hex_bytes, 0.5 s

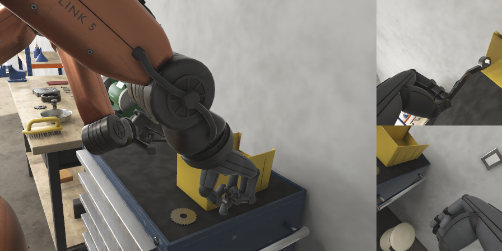R 67 253 359, 0 100 0, 83 0 56, 0, tips 17 37 67, 15 40 104, 5 37 62, -8 34 56. L -87 316 758, 21 78 59, -18 63 -76, 0, tips 14 -32 104, 18 -44 105, 4 -43 105, -11 -40 102. Camera 455, 2 34 94, 100 -6 0

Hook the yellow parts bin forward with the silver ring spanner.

800800800800800800FFF80080080080080080080080080080080080068F6BB8E17D78E892CFFF800800800800800800800800800800800800
